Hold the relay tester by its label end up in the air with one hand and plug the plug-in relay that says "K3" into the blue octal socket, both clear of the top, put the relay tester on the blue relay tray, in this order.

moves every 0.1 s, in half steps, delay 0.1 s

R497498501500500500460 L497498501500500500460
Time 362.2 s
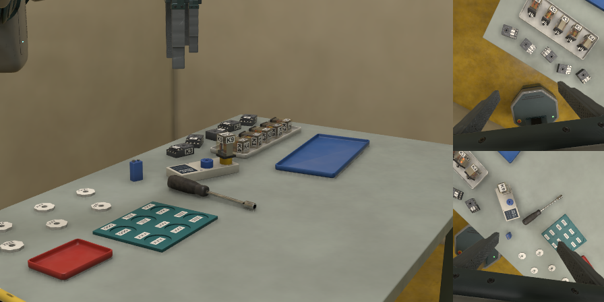C516 R473561633500600500516500401128e394483601 L475573767500600500516500401128e438515843

R494500500500496500460 L496498500500500500460
R490504498500490500460 L496498498498498499460
R480514490500478500460 L494498493497496497464
R468526483500464500466 L492496488494494493500
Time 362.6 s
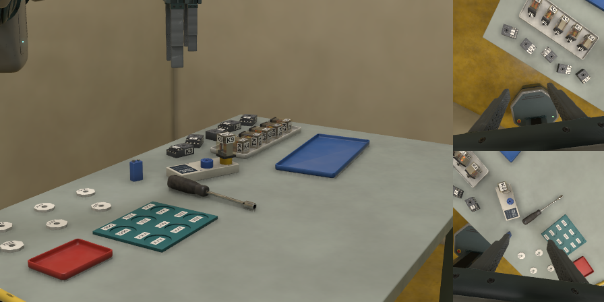C516 R472562632500600500521500402053e393484600 L474573766500600500517500401056e438515843

R452540469500452500500 L489496485492492492500
R440554458500442500500 L488494482492492492500
R437556459500446500500 L489494485492492492500
R447550467500458500500 L492496488494494493500
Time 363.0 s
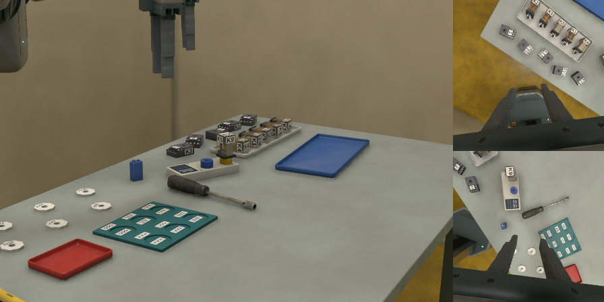C516 R464569626500600501546500411049e386496592 L473573763504600496521495402056e437515844

R458538476498470499500e471582466 L495496491
R465532481497476501500e479584472 L495498496497496497500
R468528483497480501500e485602472 L495498496497496497500
R470528483499480502500e488596478 L493498495
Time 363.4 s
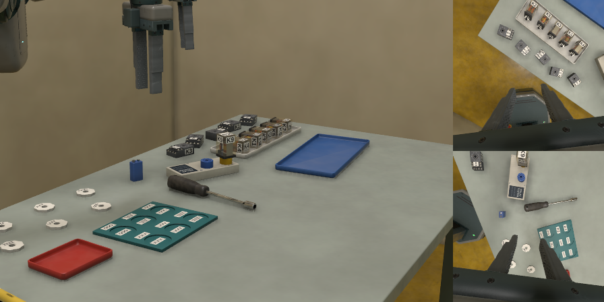C516 R459575623500600500559500420049e381511586 L473572762507600494523493403056e437515845

R470528483500480500500e481566483 L494496493497496497500
R463546489500472500500e473512493 L493496491495496496500
R456570497498458499500e460476497 L492496488493494495500
R462586519498446499500e482504497 L488496487492492492500
